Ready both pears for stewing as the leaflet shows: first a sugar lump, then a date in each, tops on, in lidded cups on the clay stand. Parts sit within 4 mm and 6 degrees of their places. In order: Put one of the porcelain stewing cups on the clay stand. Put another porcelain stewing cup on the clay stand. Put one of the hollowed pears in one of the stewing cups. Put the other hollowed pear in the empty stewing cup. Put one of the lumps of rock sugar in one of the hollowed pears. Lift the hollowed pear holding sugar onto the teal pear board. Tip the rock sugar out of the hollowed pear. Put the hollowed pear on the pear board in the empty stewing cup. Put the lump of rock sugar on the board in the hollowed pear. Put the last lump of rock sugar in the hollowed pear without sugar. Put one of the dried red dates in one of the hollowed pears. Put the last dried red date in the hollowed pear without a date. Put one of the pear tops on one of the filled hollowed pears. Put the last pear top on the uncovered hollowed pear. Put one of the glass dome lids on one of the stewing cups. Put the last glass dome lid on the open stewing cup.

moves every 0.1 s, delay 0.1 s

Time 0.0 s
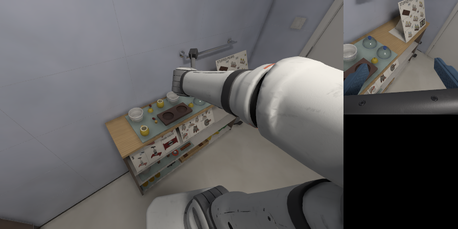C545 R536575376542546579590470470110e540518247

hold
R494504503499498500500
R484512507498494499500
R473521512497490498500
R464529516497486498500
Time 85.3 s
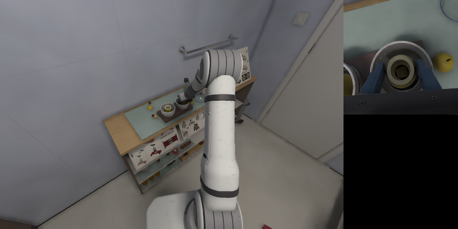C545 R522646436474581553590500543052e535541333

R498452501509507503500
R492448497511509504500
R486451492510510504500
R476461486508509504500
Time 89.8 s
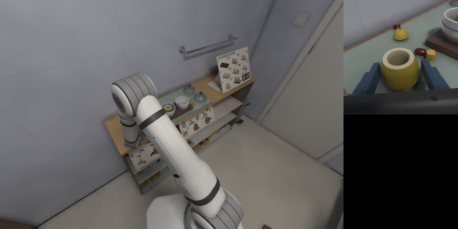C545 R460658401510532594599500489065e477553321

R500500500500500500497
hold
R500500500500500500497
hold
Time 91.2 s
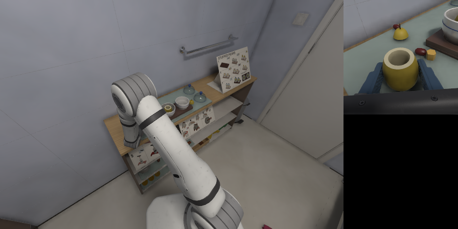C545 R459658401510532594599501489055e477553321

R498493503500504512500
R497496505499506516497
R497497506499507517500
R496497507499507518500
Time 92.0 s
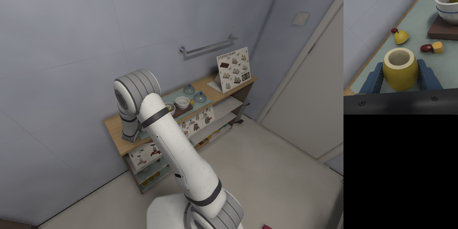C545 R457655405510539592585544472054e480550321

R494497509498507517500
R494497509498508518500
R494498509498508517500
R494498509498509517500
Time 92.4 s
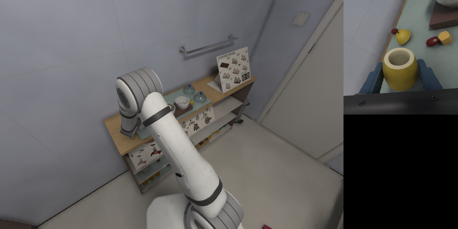C545 R454654409509543590570561463054e481550321

R494498510497509517500
R494499510497509517500
R495499509498509517500
R494500508498509516500
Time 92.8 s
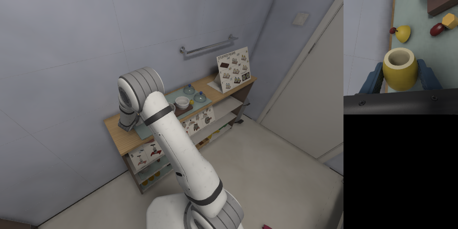C545 R452654414510549586543576452054e482550322

R494500508497509516500
R495500509497510516500
R495500509498510516500
R495501508498510516500
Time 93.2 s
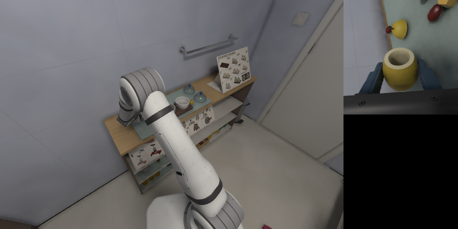C545 R450654417509554584519581445054e483551324

R495501507498510516500
R496500507498511516500
R496500506498511515500
R496500505498511515500
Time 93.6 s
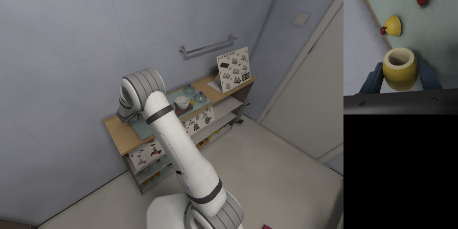C545 R448654421508559581490581442054e483552325

R497500504498511515500
R498499504498512515500
R499500502499512515500
R500500500499512515500
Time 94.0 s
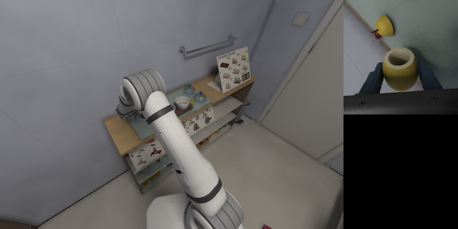C545 R446654423508563577459573445054e483553326

R500500500499512515500
R500500500500512515500
R500501500500512514500
R500501499501513514500
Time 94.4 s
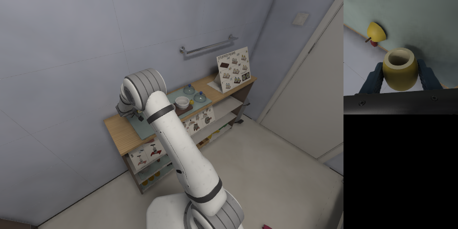C545 R446655423508565576437562453054e484553327

R500501500501513514500
R500502499501512514500
R501502500502512515500
R501502500502513515500
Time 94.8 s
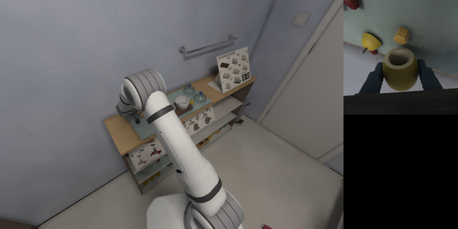C545 R446656423508566575416545470054e483553327

R500502500501513514500
R499502500501512514500
R500502499501512514500
R501501499501513514500
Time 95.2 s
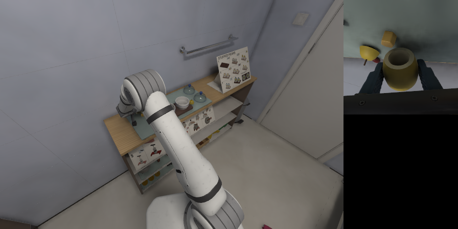C545 R446656423508566575405528485054e483554327

R500500500502513514500
R500500500502512514500
R500500500501509511500
R500499500501506507500
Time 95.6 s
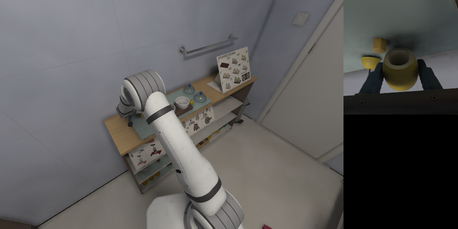C545 R446657423508566575400505506054e483554327

R500498500503503503500
R500498500506501501500
R500499500507500500500
R500499500507500499500
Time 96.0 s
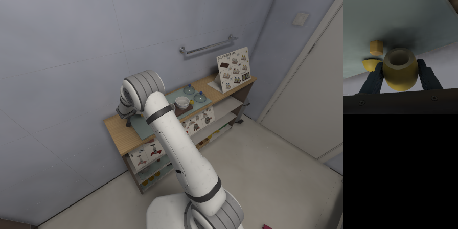C545 R446657423508561579401500511054e482555327

R500498500507500499500
R500498500507500499500
R500498500507500499500
R500498500506500500500
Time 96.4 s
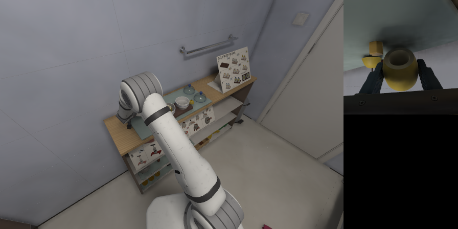C545 R446656423509553584401500511054e480556327

R500496500505500500500
R500494500505500499500
R500494500504500499500
R500495500504500500500
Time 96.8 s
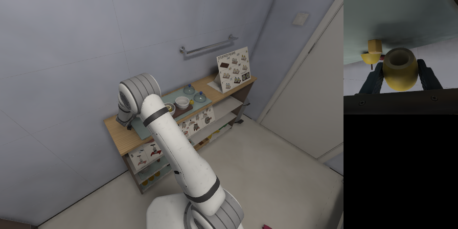C545 R446654423509546588401500510054e479556327

R501495500503500500500
R500496500502500500500
R500497500502500500500
hold
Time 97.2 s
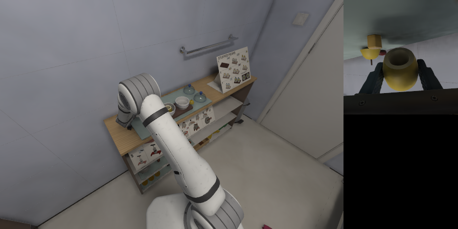C545 R446653423509543590401500511054e479556326

hold
hold
R500496500499498496500
R500492500498496492500
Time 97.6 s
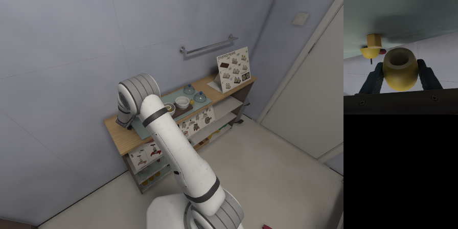C545 R446653423509542590401501510054e479556326

R501489500497494488500
R501488499496493485500
R500490499496492484500
R500493499496492484500
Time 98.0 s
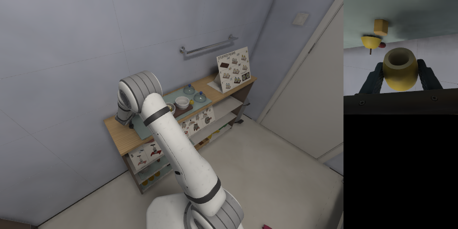C545 R446648423509545589402520500054e481553324

R501496498497491483500
R502497496497491483500
R503499494496491484500
R503499494496491484500
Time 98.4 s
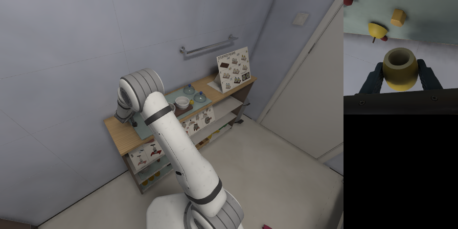C545 R447647422509547588410541488054e482551324

R504498494497491484500
R503497494497491484500
R503498493497491484500
R504498492497491484500
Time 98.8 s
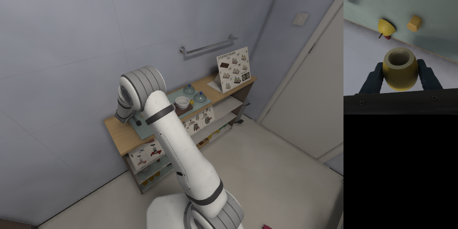C545 R448646420509550586425560473054e484549322

R504498492497490484500
R504498492498490484500
R504499492498491484500
R504499492498491484500
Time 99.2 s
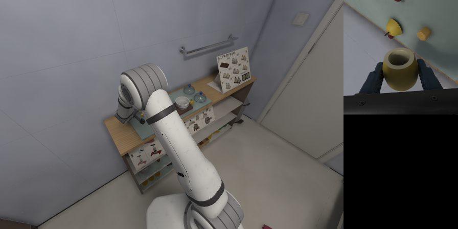C545 R450646416509551585449576460054e485546320

R505499491498490484500
R505499491498490484500
R504500491499490484500
R504500491499490484500
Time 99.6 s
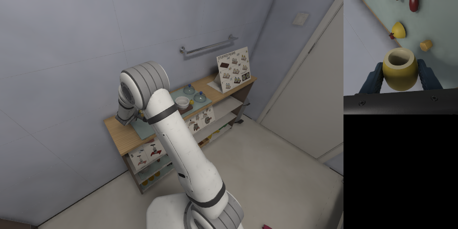C545 R452645412509552585475584451054e486544318

R505500491499490483500
R505499491499491483500
R504499491499491484500
R505499491499490484500
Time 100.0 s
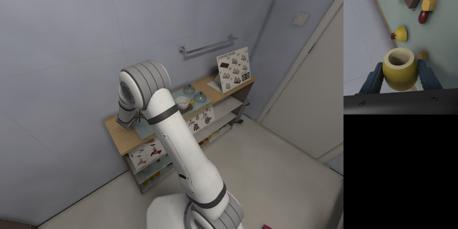C545 R454646408509551585504586448054e487542316

R505499492500490484500
R505500492500491484500
R504500492500491483500
R505500491501491483500
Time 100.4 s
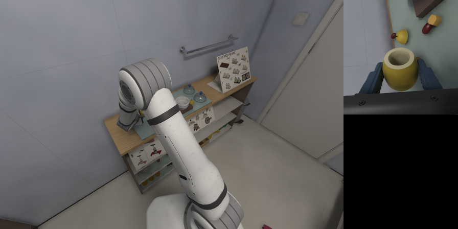C545 R456646405509550586532581450054e487541315

R504501492501491484500
R504502492501491484500
R504503493501491483500
R504505493501491483500
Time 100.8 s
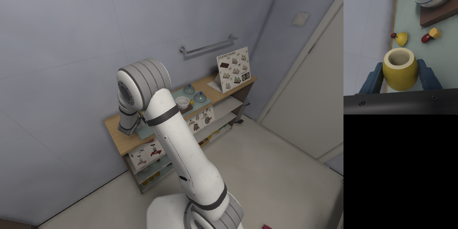C545 R457646401509546588558570458054e486541314

R504507494501492483500
R503507494501492483500
R503508494501492483500
R503508494502492483500
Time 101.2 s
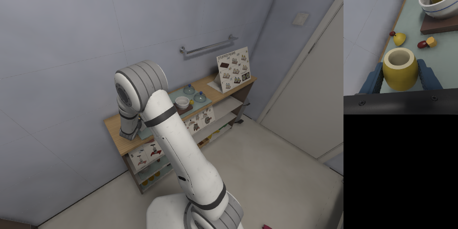C545 R459649398509543590579552467054e484543315

R503508495502493483500
R502508496502493483500
R501508497502493482500
R501507498502493482500
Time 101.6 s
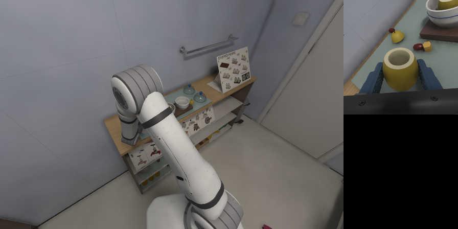C545 R460652397510539592591533476054e481546316

R501506500501493483500
R500505501501494484500
R500505500502495487500
R500504499501497491500
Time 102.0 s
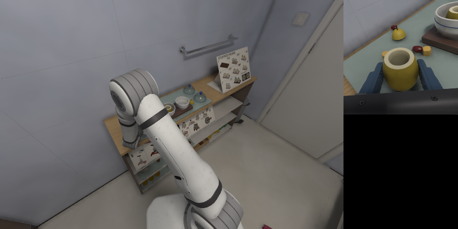C545 R460656396510534594599506487054e478550318

R501505500
R500506500500499499513
R500505500
hold
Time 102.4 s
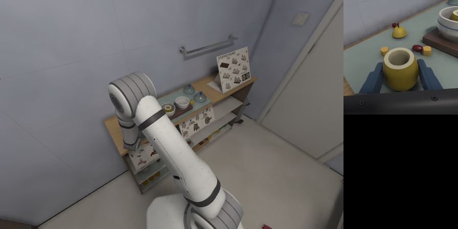C545 R460658396510533594599500490059e477552319

hold
hold
hold
R500499500497501500500
R500497500493501501500
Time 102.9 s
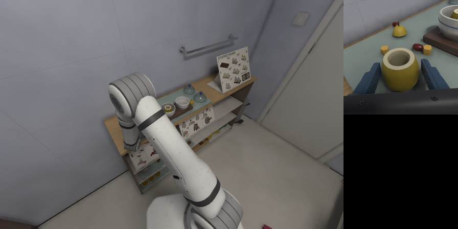C545 R460658396510533594599500490067e477551319

R500495499488500501500
R500495498485500501500
R500495499484500502500
R500496499483500502500
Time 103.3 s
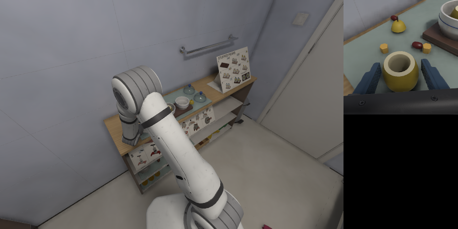C545 R460657396510550586599500489067e484544316

R500496499483500502500
R499495498483500502500
R500496498483500501500
R499497499484500502500
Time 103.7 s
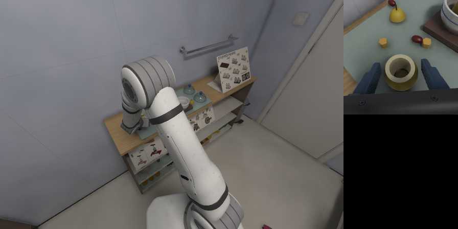C545 R460655395508568573599500489067e490539314

R499499500488499502500
R500499499492499501500
R500499499496500500500
hold
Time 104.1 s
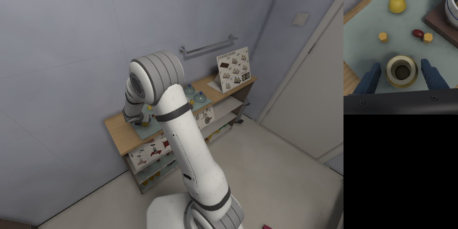C545 R460654395506580559599500490067e494537314

hold
hold
R500500500500500500483
hold
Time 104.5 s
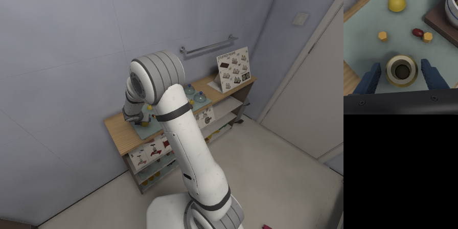C545 R460654395506581559599500489067e494537314

hold
hold
hold
hold
hold
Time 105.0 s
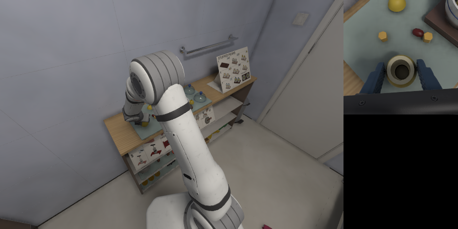C545 R460654395506581559599500489052e494537314

hold
R501489501
R504477503
R515468509500501500500
R526467517500502500500
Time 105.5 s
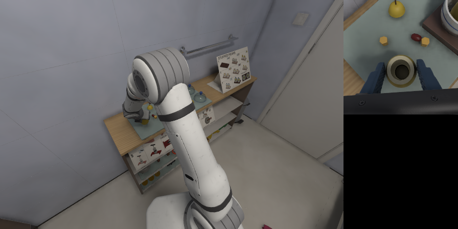C545 R461648396506581559599500489052e496535312

R535471523500502500500
R539476526500502500500
R540478527500503500500
R540479527500503500500
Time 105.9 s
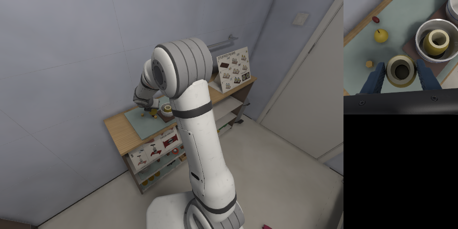C545 R476636406508581558599500486052e506530310

R540479527500503500500
R541480527500504500500
R542481527500504500500
R542484528501503500500
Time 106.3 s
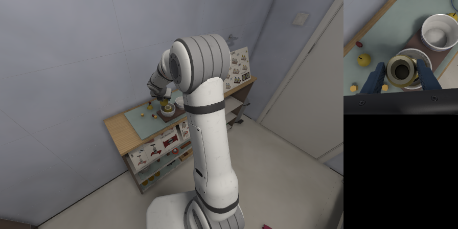C545 R497627419511581557598500480052e516529312

R543490528501503499500
R543498528500504499500
R540511527500504500500
R535524524500503500500
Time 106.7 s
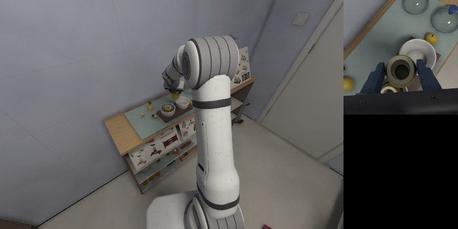C545 R515626431514581557597500476052e522532320

R526536517500502500500
R516542510501502500500
R507536504
R502526500500501500500
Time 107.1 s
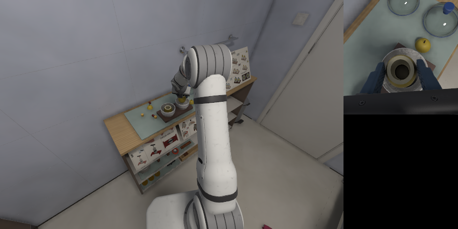C545 R523642436516581557596500473052e524539330

R500513499
hold
hold
R500499499
R500500499
